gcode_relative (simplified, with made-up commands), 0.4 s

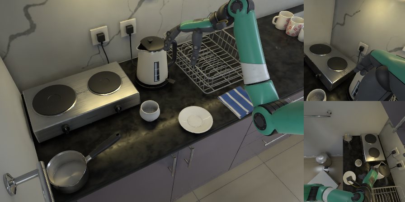R 584 -413 282, 23 23 -95, 93 -33 14, 106, tips 21 -3 155, 30 122 155, 6 125 155. Camera 466 386 873, 19 -65 -73, -96 -29 1

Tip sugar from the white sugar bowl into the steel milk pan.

G91 G1 X-1.6 Y26.0 Z-43.6 A9.8 B-5.4 C-11.8 S114.4
